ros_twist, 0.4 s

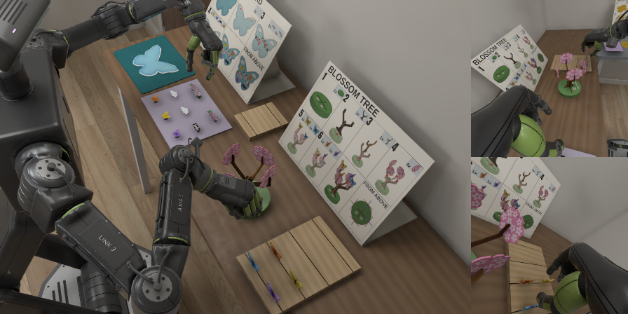R 449 -294 158, 19 -25 -95, 89 -36 28, 19, tips 15 23 124, 15 71 125, 7 43 74, -10 40 66, -22 39 60. L 463 135 254, -37 -29 -88, -65 76 3, 29, tips 15 -17 124, 15 -77 126, 6 -43 74, -10 -40 66, -21 -39 59. Base. Camera 207 -916 1144, 21 62 -76, 94 -33 0

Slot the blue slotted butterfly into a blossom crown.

right_twist: {linear: {x: -0.022, y: -0.023, z: -0.096}, angular: {x: -0.81, y: 0.39, z: 0.58}}
right_gripper: {position: 0.019}
right_thumb: {thumb_x: 0.000, thumb_y: 0.000, thumb_z: 0.000}
right_index: {index_x: 0.000, index_y: 0.000, index_z: 0.000}
right_middle: {middle_x: 0.000, middle_y: 0.000, middle_z: 0.000}
right_ring: {ring_x: 0.000, ring_y: 0.000, ring_z: 0.000}
right_little: {little_x: 0.000, little_y: 0.000, little_z: 0.000}
left_twist: {linear: {x: 0.000, y: 0.000, z: 0.000}, angular: {x: 0.00, y: 0.00, z: 0.00}}
left_gripper: {position: 0.029}
left_thumb: {thumb_x: 0.000, thumb_y: 0.000, thumb_z: 0.000}
left_index: {index_x: 0.000, index_y: 0.000, index_z: 0.000}
left_middle: {middle_x: 0.000, middle_y: 0.000, middle_z: 0.000}
left_ring: {ring_x: 0.000, ring_y: 0.000, ring_z: 0.000}
left_little: {little_x: 0.000, little_y: 0.000, little_z: 0.000}
cmd_vel: {linear: {x: 0.000, y: 0.000}, angular: {z: 0.000}}
